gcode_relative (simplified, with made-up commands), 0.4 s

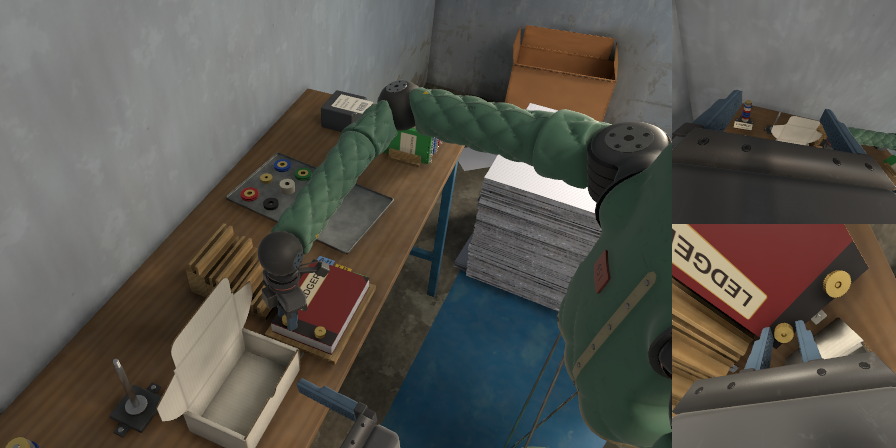R 707 -170 62, 0 0 -100, -57 82 0, 33. L 629 323 507, 88 -48 -7, -47 -88 12, 110. Base. Camera 543 626 1116, 5 -72 -69, -100 -6 -1

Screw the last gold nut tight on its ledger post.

T1 G91 G1 X0.0 Y0.0 Z0.0 A0.0 B0.0 C0.0 S0.0
